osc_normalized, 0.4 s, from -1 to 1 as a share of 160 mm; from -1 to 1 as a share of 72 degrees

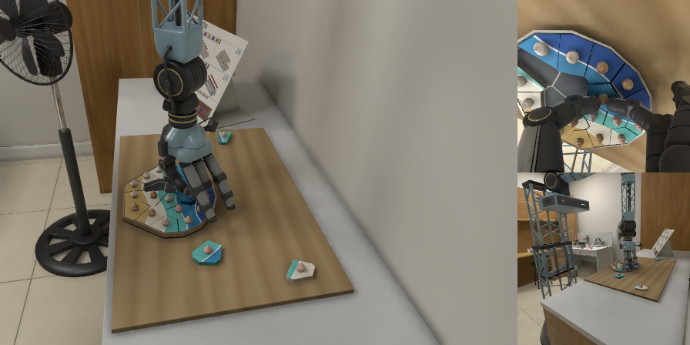R 570 146 42, 0 -1 -100, 52 -86 1, 8, tips 0 -18 158, 30 110 168, 0 14 160, -30 113 166. Base. Camera 441 -645 615, 30 78 -54, 94 -32 6

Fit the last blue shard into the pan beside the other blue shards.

[0.002, -0.009, -0.041, 0.000, 0.000, 0.000, 1.00, 0.000, 0.000, 0.000, 0.000, 0.000, 0.000, 0.000, 0.000, 0.000, 0.000, 0.000, 0.000, 0.000, 0.000, 0.000]
